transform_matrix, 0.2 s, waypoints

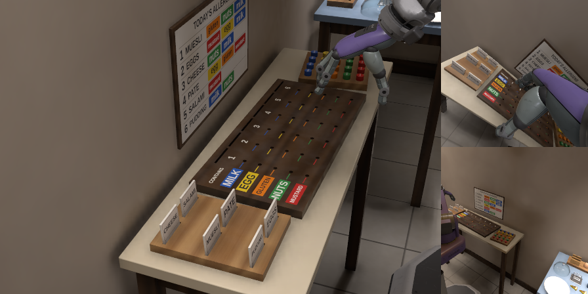R 421 454 256, 0 0 -100, 100 0 0, 93, tips 15 -10 122, 21 103 119, 4 105 123, -13 105 119, -28 101 98. Base. Camera 277 1410 742, 32 -78 -54, -93 -37 -2
matrix: 0.000 1.000 -0.001 0.421 1.000 0.000 -0.001 0.454 -0.001 -0.001 -1.000 0.256; gripper: 0.093; thumb: 0.015 -0.010 0.122; index: 0.021 0.103 0.119; middle: 0.004 0.105 0.123; ring: -0.013 0.105 0.119; little: -0.028 0.101 0.098
base: 0.000 0.000 0.000

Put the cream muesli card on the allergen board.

matrix: 0.000 1.000 0.000 0.421 1.000 0.000 -0.001 0.453 -0.001 0.000 -1.000 0.256
base: 0.000 0.022 0.000
